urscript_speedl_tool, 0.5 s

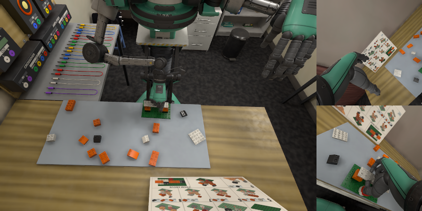R 32 671 415, -1 100 -1, -6 -1 -100, 16, tips 17 25 107, 17 67 107, 6 45 63, -10 42 56, -22 42 51. L 288 253 308, 0 100 0, 28 0 96, 96, tips 15 12 123, 21 -106 124, 4 -106 125, -13 -107 122, -28 -104 102. Base. Camera 739, 2 85 53, 100 -3 0

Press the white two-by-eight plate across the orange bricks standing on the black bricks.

speedl(in_tool([0.001, 0.000, 0.004, 0.00, 0.00, 0.00]), a=5) # right
rq_move(253) # right
set_thumb([0.000, 0.000, 0.000]) # right
set_index([0.000, 0.000, 0.000]) # right
set_middle([0.000, 0.000, 0.000]) # right
set_ring([0.000, 0.000, 0.000]) # right
set_little([0.000, 0.000, 0.000]) # right
speedl(in_tool([0.000, 0.000, 0.000, 0.00, 0.00, 0.00]), a=5) # left
rq_move(0) # left
set_thumb([0.000, 0.000, 0.000]) # left
set_index([0.000, 0.000, 0.000]) # left
set_middle([0.000, 0.000, 0.000]) # left
set_ring([0.000, 0.000, 0.000]) # left
set_little([0.000, 0.000, 0.000]) # left
set_base([0.000, 0.000, 0.000])
